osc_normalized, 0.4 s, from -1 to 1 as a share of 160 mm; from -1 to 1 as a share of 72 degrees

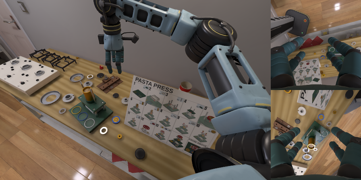R 539 -173 391, 0 1 -100, -86 51 0, 64, tips 18 -40 131, 19 40 131, -19 40 131, -19 -40 131. L 303 241 438, 0 0 -100, 94 33 0, 49, tips 19 33 131, 19 -33 131, -19 -33 131, -19 33 131. Base. Head -29 46. Camera 125 -38 680, 61 -33 -72, -48 -88 0

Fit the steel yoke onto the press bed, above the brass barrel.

[-0.024, -0.092, -0.026, 0.000, 0.000, 0.000, -0.15, 0.000, 0.000, 0.000, 0.000, 0.000, 0.000, 0.000, 0.000, 0.000, 0.000, 0.000, 0.000, 0.000, 0.000, 0.000, 0.000, 0.000, 0.000, 0.11, 0.000, 0.000, 0.000, 0.000, 0.000, 0.000, 0.000, 0.000, 0.000, 0.000, 0.000, 0.000, 0.000, 0.000, 0.000, 0.000, 0.000]
